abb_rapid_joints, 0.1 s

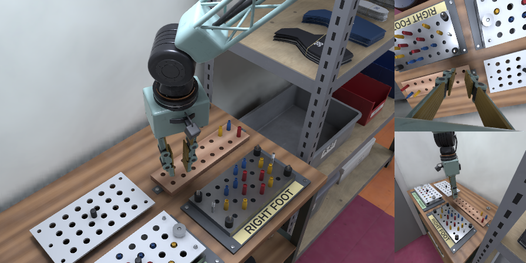R joints -43 56 79 -11 44 64, 745 609 955, 11 -7 -99, 23 97 -5, 30. Torso joints 238. Base. Camera 153 950 1688, 61 -41 -68, -54 -84 1
MoveAbsJ [-43.1,56.1,79.1,-10.8,43.6,63.8], vmax, fine, tool0;
g_MoveTo 29.8;
Set_torso [238.5];
Set_base [0.0,0.0,0.0];

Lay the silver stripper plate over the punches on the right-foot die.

MoveAbsJ [-44.4,59.1,71.2,-6.8,47.7,55.7], vmax, fine, tool0;
Set_base [-0.1,0.0,0.0];
